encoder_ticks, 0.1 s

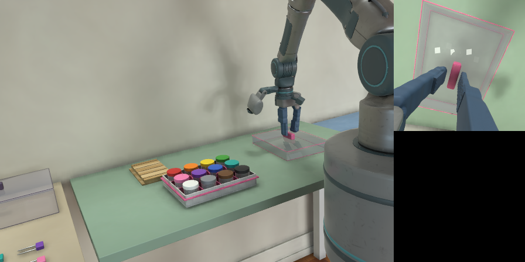R joints 21 51 93 0 35 -10, 586 -212 63, 0 0 -100, 18 98 0, 28. Torso joints 207. Base. Camera -383 721 482, 84 -47 -28, -51 -85 -10
2286,2630,3111,2047,2446,1930,28,207,0,0,2048

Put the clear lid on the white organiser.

2287,2647,3105,2047,2436,1928,28,207,0,0,2048
